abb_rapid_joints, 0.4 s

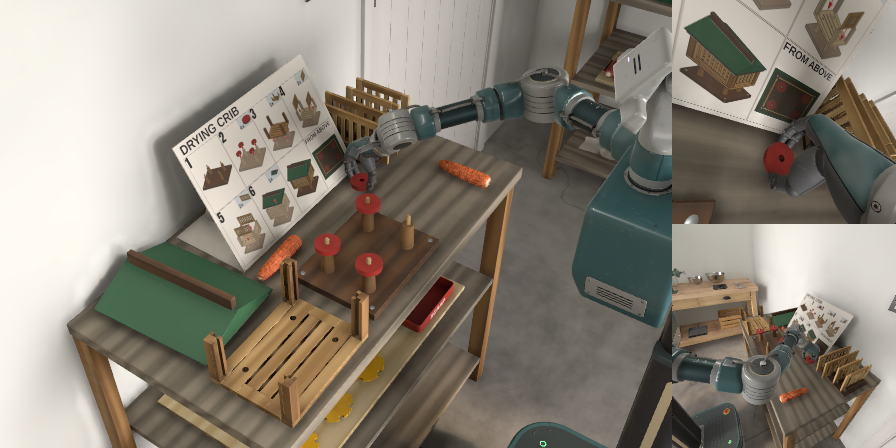R joints 78 31 -91 78 45 -70 77, 688 -128 836, 0 0 -100, 94 -34 0, 46, tips 15 17 124, 23 78 125, 6 78 125, -10 40 64, -21 39 58. Torso joints 644. Base. Camera -125 1113 2063, 43 -60 -68, -82 -57 -2
MoveAbsJ [78.4,31.4,-90.6,78.4,45.3,-69.7,76.8], vmax, fine, tool0;
g_MoveTo 46.4;
Set_thumb [15.2,16.6,124.3];
Set_index [23.2,78.3,125.4];
Set_middle [6.1,77.7,125.2];
Set_ring [-9.8,40.2,64.4];
Set_little [-21.4,38.9,58.3];
Set_torso [643.8];
Set_base [0.0,0.0,0.0];

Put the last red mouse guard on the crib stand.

MoveAbsJ [81.3,34.0,-89.3,86.1,47.2,-74.2,76.5], vmax, fine, tool0;
g_MoveTo 30.7;
Set_thumb [15.3,28.9,122.2];
Set_index [23.3,69.2,124.3];
Set_middle [6.2,70.5,123.3];
Set_ring [-9.7,40.1,60.5];
Set_little [-20.2,39.8,54.9];
Set_base [0.0,0.1,0.0];
